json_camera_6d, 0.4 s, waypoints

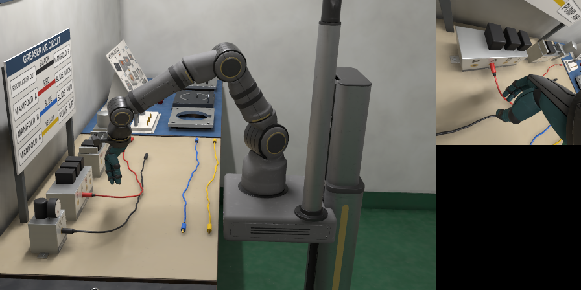R -288 100 1500, 16 98 6, -47 2 88, 26, tips 12 20 104, 20 59 105, 6 59 105. Base. Camera 1558, 3 -93 -35
{"arm": {"position": [-0.288, 0.100, 1.500], "rotation": [-0.869, 0.175, -0.463, -0.467, 0.021, 0.884], "gripper": 0.026, "thumb": [0.012, 0.020, 0.104], "index": [0.020, 0.059, 0.105], "middle": [0.006, 0.059, 0.105]}, "base": [0.000, 0.000, 0.000]}

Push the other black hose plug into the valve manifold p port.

{"arm": {"position": [-0.276, 0.043, 1.669], "rotation": [-0.545, 0.324, -0.774, -0.825, -0.042, 0.563], "gripper": 0.027, "thumb": [0.012, 0.020, 0.105], "index": [0.020, 0.059, 0.106], "middle": [0.006, 0.059, 0.106]}, "base": [0.000, 0.000, 0.000]}
